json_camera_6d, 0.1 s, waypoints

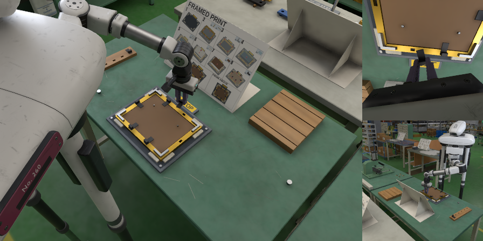R 2 -80 1135, -1 61 79, -89 -37 28, 17. Base. Camera 931, 1 -61 -80
{"arm": {"position": [0.002, -0.080, 1.135], "rotation": [-0.459, 0.699, -0.548, -0.888, -0.367, 0.275], "gripper": 0.017}, "base": [0.000, 0.000, 0.000]}

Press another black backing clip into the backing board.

{"arm": {"position": [0.010, -0.048, 1.123], "rotation": [-0.708, 0.557, -0.435, -0.706, -0.563, 0.429], "gripper": 0.000}, "base": [0.000, 0.000, 0.000]}
